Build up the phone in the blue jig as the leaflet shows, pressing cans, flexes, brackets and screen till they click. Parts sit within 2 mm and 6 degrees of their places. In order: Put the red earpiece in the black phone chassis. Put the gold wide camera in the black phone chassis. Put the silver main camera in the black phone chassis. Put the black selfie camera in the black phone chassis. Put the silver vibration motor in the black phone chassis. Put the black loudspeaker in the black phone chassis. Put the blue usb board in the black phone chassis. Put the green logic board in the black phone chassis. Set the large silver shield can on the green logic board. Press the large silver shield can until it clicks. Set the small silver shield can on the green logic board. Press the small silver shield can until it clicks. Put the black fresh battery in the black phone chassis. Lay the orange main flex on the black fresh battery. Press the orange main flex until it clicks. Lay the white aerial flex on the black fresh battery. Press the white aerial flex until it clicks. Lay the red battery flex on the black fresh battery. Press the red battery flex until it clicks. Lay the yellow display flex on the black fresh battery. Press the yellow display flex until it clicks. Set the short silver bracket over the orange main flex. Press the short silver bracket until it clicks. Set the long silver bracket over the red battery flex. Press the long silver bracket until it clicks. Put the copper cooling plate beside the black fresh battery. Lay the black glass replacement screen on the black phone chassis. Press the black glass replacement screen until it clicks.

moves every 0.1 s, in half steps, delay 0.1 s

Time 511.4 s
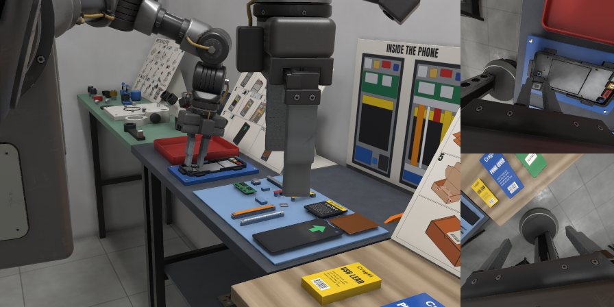C517 R511529351500600500506500400110e497408314 L473589522482598490587521545022e433493519

L500504500
hold
hold
L500498500
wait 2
L500498500
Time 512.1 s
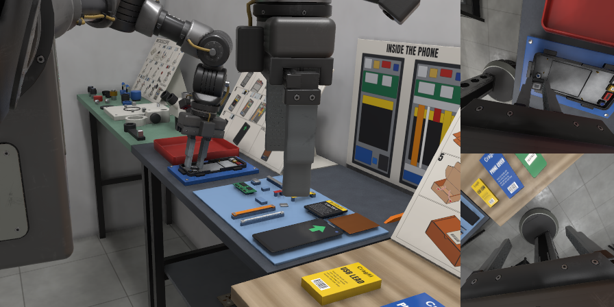C517 R511529351500600500506500400110e497408314 L473589522481598490587521545022e433493519

hold
hold
L500500500500498500500
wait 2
L501504499
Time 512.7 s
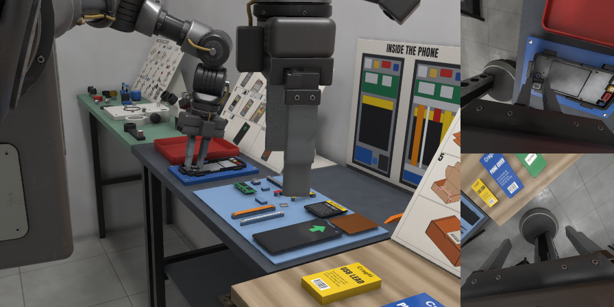C517 R511529351500600500506500400110e497408314 L473589522481598490586521546022e433493519

L501510499
L500510500
L500508500
hold
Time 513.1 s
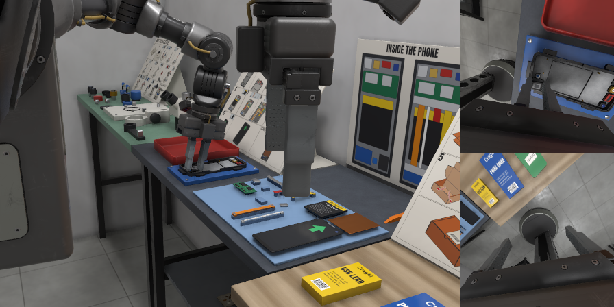C517 R511529351500600500506500400110e497408314 L473591522481598490586521546022e434494519

L499500499500500500503
hold
hold
hold
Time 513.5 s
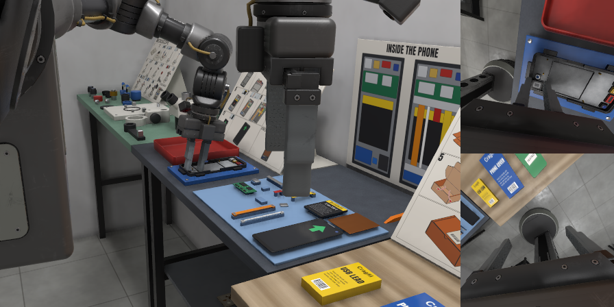C517 R511529351500600500506500400110e497408314 L473591522481598490586521546025e434494519

hold
hold
hold
L500500500
hold
L500502500
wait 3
